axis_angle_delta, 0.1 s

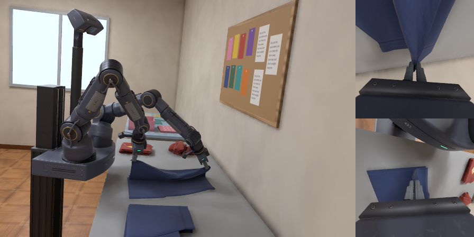R 313 -42 167, -18 41 -90, -32 84 44, 3. L 698 146 109, 42 43 -80, -30 90 32, 7. Base. Camera 595 -1512 642, -5 99 -16, 99 7 10

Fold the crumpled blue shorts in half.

right position: 0.6 -2.2 -2.9; rotation: 0.89 0.07 -0.46 1.2; gripper: 0.0
left position: 0.4 -1.3 -1.6; rotation: 1.00 -0.07 -0.01 1.1; gripper: 0.4
base: 0.0 0.0 0.0
